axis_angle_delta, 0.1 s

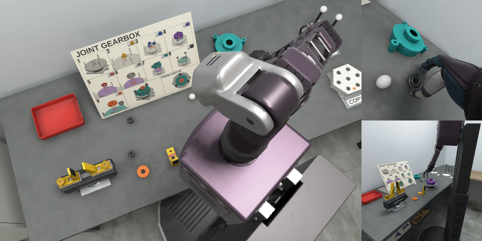R 250 -491 29, 0 0 -100, 71 -70 0, 52, tips 13 7 105, 20 72 106, 5 71 105, -8 34 56, -18 33 49. Base. Camera 25 157 1207, 22 -23 -95, -73 -69 0

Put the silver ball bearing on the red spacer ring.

position: 0.0 0.0 -1.3; rotation: -0.99 0.10 0.07 0.1; gripper: 4.5; thumb: 0.0 0.3 0.0; index: 0.0 -0.3 0.0; middle: 0.0 -0.4 0.0; ring: 0.0 0.0 0.0; little: 0.1 -0.1 0.1
base: 0.0 0.0 0.0
